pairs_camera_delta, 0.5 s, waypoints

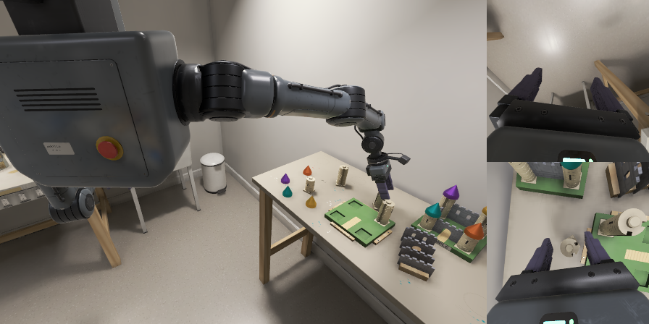R 558 115 888, 38 90 20, -63 41 -66, 62. L -596 115 1103, 3 86 51, -100 0 6, 94. Base. Camera 1515, -3 -86 -51

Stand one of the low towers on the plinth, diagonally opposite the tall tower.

R: position x=+1 y=+31 z=+19 rotation rx=+0.1 ry=+0.0 rz=+0.0 | L: position x=+0 y=+0 z=+0 | base forward=+0 left=+0 turn_left=+0.0
